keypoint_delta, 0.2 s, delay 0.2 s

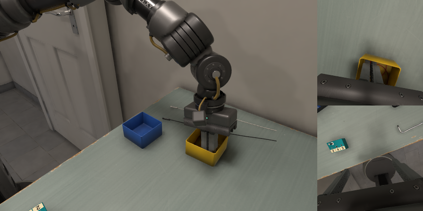R -382 302 209, 0 100 0, -77 0 -64, 110. L 109 411 393, 4 98 -21, -79 16 59, 4. Camera 431, -2 56 83, 100 4 0

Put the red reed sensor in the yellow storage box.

R500500500 L500499501504500499497502504
